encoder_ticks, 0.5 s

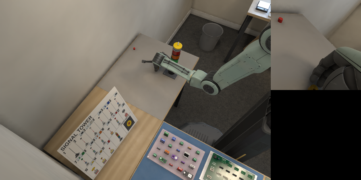R joints 14 11 72 -35 -68 72, 563 -219 21, 0 0 -100, 24 -97 0, 31, tips 20 32 149, 31 81 150, 8 82 149, -14 49 80. Torso joints 789. Base. Camera 264 647 1178, 25 -46 -85, -88 -47 -1
2203,2170,2872,1650,1271,2863,31,20,32,149,31,81,150,8,82,149,-14,49,80,789,0,0,2048

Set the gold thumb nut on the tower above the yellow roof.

2202,2168,2871,1649,1274,2866,20,20,37,148,31,73,150,8,76,149,-14,48,80,789,0,0,2048
